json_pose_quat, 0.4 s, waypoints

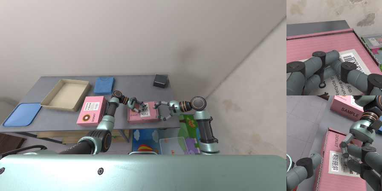R 382 -80 222, 8 82 -57, 89 20 40, 36, tips 0 -27 146, 12 26 147, -12 26 147. L 466 -5 95, -19 -88 -44, -98 22 -1, 0, tips 0 4 142, 12 -1 145, -12 -3 144. Base. Head 0 55. Camera 120 10 771, 57 0 -82, 0 -100 1
{"right": {"position": [0.382, -0.080, 0.222], "rotation": [0.217, -0.482, -0.742, -0.412], "gripper": 0.036, "thumb": [0.000, -0.027, 0.146], "index": [0.012, 0.026, 0.147], "middle": [-0.012, 0.026, 0.147]}, "left": {"position": [0.466, -0.005, 0.095], "rotation": [0.412, 0.529, -0.662, 0.335], "gripper": 0.000, "thumb": [0.000, 0.004, 0.142], "index": [0.012, -0.001, 0.145], "middle": [-0.012, -0.003, 0.144]}, "base": [0.000, 0.000, 0.000], "head": [0.001, 0.960]}

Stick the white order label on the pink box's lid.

{"right": {"position": [0.382, -0.078, 0.221], "rotation": [0.218, -0.482, -0.742, -0.412], "middle": [-0.012, 0.025, 0.147]}, "left": {"position": [0.449, -0.005, 0.099], "rotation": [0.412, 0.531, -0.662, 0.332], "thumb": [0.000, 0.006, 0.143], "index": [0.012, -0.002, 0.145], "middle": [-0.012, -0.004, 0.145]}}
